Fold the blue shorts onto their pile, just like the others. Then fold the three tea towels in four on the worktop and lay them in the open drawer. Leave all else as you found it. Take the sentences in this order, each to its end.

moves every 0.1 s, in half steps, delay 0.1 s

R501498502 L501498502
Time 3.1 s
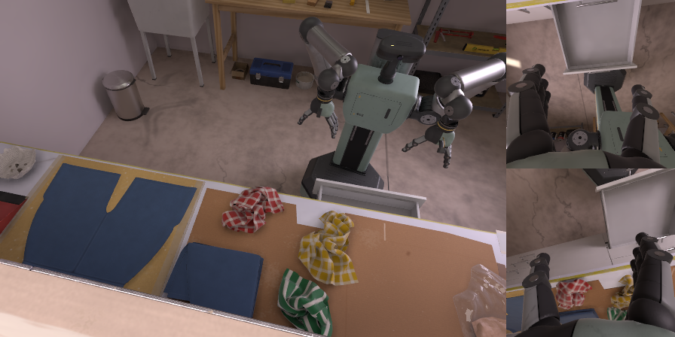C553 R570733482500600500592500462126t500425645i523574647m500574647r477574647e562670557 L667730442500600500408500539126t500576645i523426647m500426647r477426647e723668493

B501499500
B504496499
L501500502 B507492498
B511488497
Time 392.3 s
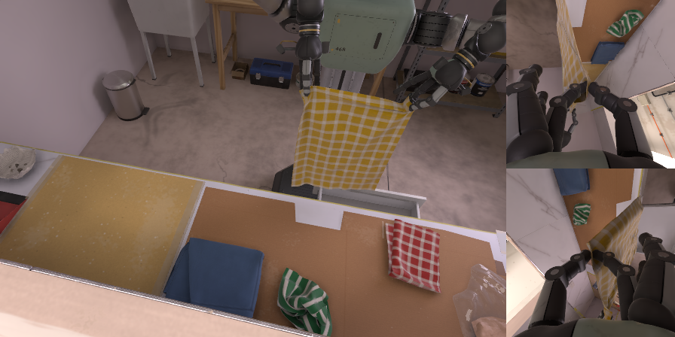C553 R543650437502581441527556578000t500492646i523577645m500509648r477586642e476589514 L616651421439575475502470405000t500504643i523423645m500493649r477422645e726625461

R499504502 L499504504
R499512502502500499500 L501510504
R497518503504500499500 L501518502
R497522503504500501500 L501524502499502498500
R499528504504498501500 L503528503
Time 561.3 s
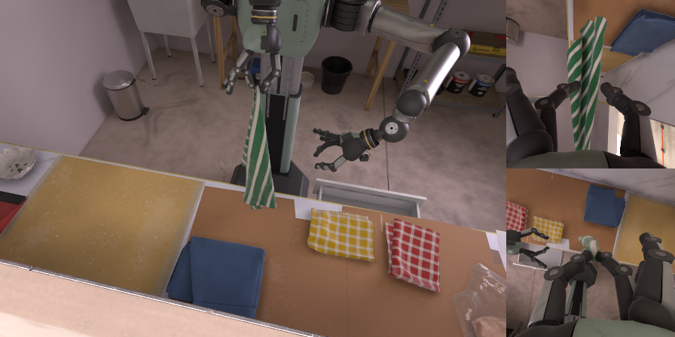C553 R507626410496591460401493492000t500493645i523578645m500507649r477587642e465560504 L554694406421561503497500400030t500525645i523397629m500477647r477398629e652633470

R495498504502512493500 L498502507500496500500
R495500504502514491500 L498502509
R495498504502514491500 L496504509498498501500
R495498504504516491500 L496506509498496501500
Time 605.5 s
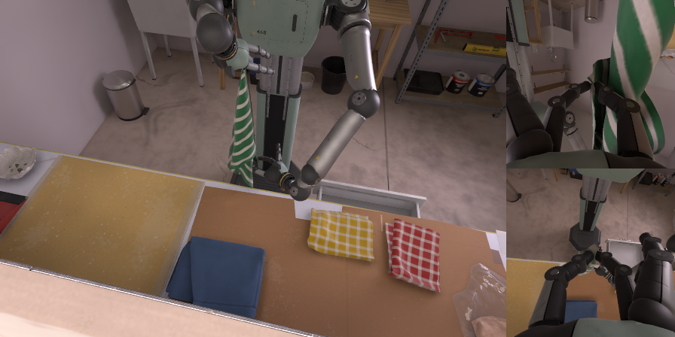C553 R493632440519577562598481493000t500496644i523578645m500507649r477587641e457572490 L507745446437521575423500436000t500511646i523397629m500493648r477397629e591668445

Lt500493497i500501501m500510495r500501501
Lt500484492i500504503m500525486r500505504
Lt500475486i500506505m500536476r500506505
Lt500473484i500506505m500540472r500506505
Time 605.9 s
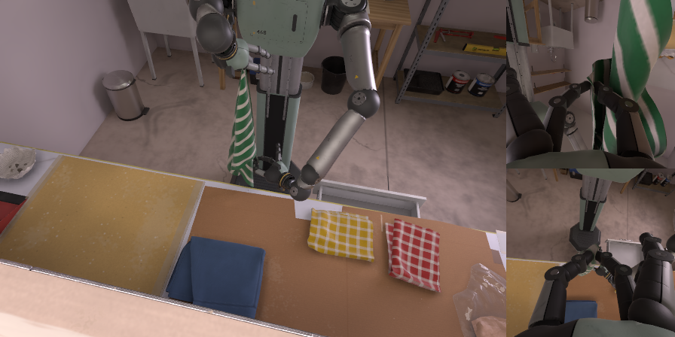C553 R493632440519577562598481493000t500496644i523578645m500507649r477587641e457572490 L507745446437521575423500436000t500511646i523400631m500493648r477400631e591668445

Li500506505r500506505
Li500506505r500506505
Li500507505r500507505
Li500507504r500507504
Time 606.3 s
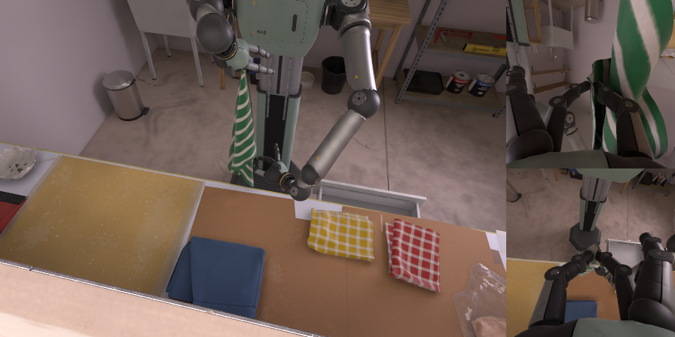C553 R493632440519577562598481493000t500496644i523578645m500507649r477587641e457572490 L507745446437521575423500436000t500510646i523406636m500493648r477406636e591668445

Li500507504r500506504
Li500507504r500506504
Li500507504r500506503
Li500507504r500503501
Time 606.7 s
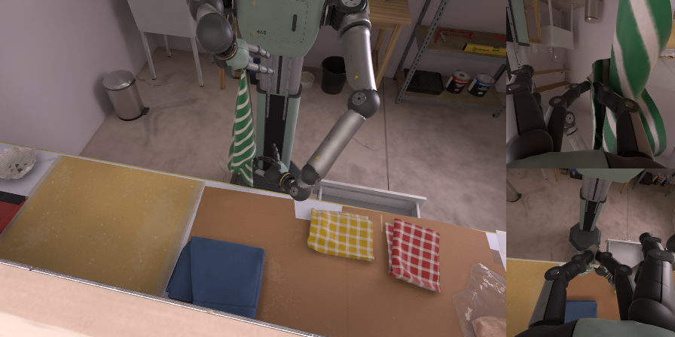C553 R493632440519577562598481493000t500496644i523578645m500507649r477587641e457572490 L507745446437521575423500436000t500510646i523414641m500493648r477413641e591668445

Li500506503r500501500
Lr500503501
Lr500505502
hold
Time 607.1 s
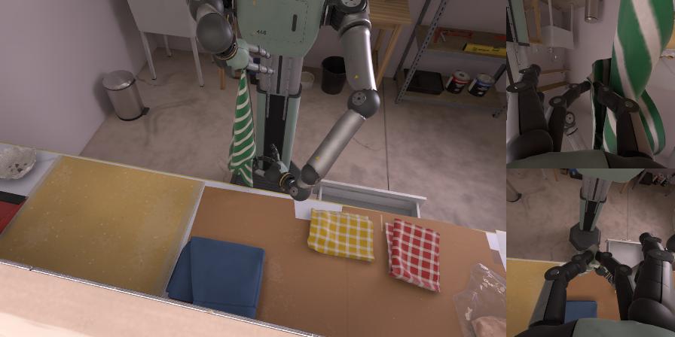C553 R493632440519577562598481493000t500496644i523578645m500507649r477587641e457572490 L507745446437521575423500436000t500510646i523421645m500493648r477417643e591668445

hold
R499498504500504500500 L502498501
R497498505500506500500 L504496501498498499500
R496500507499506498500 L507496502497496497500
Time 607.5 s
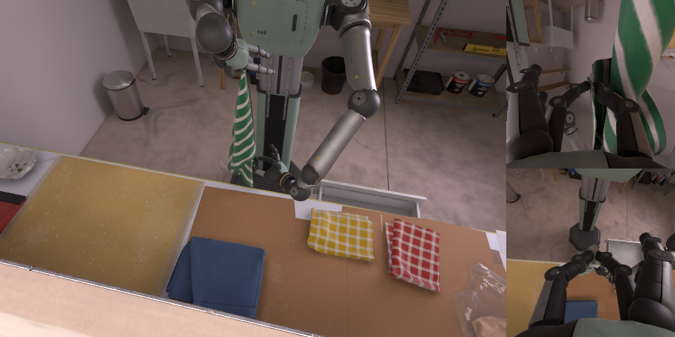C553 R493632440520577561598482491000t500496644i523578645m500507649r477587641e457572490 L507745446437521575423500436000t500510646i523422645m500493648r477422645e591668445

R498500507499508498500 L509498502497496497500
R496498507500510500500 L510496499497496497500
R496500507500510500500 L512496499497496497500
R495500510500512500500 L514496498497494497500
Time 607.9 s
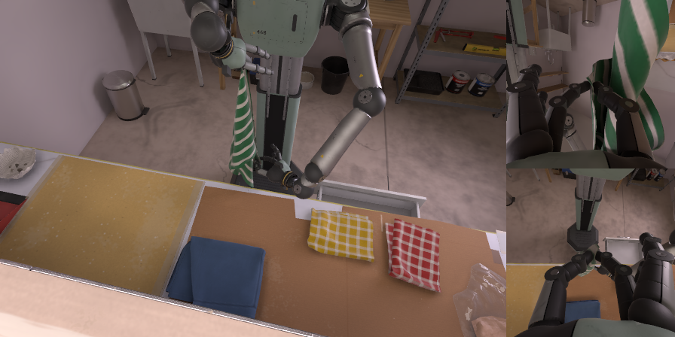C553 R493632440525576559597481484000t500496644i523578645m500507649r477587641e453571492 L509744445435524572426501433000t500510646i523422645m500493648r477422645e596666444

R495500510500514500500 L514496498497494497500
R493500510500516500500 L515494500496494495500
R493502510500516500500 L516492499494492495500
R491502511500518500500 L518492497494492495500
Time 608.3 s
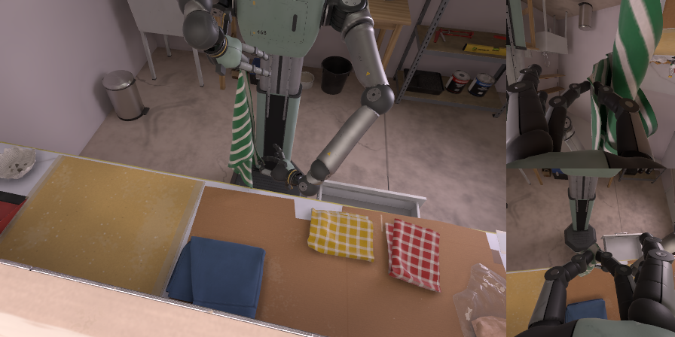C553 R492632442531576557595481475000t500496644i523578645m500507649r477587641e449571494 L512744444433528569429501430000t500510646i523422645m500493648r477422645e600664444

R489502512500520500500 L520490496494492493500
R487502512498522501500 L520490498494490493500m500539473
R487504512500522500500 L522488498494490493500
R487504514500522500500 L522486498494490493500
